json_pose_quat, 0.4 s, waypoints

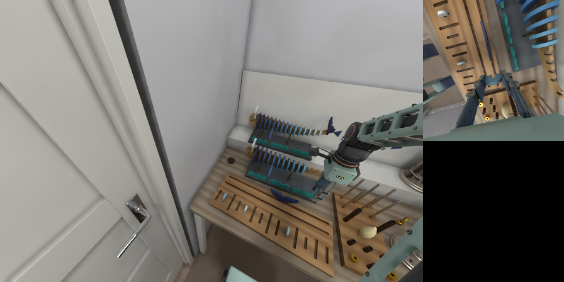R 463 -62 170, -1 0 -100, 100 -5 -1, 42. Base. Camera -4 173 699, 69 34 -64, 44 -90 0
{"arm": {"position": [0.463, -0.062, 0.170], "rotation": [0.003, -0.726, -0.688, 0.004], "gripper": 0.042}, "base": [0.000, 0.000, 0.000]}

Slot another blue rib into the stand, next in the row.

{"arm": {"position": [0.610, -0.045, 0.200], "rotation": [-0.002, -0.710, -0.704, 0.001], "gripper": 0.033}}
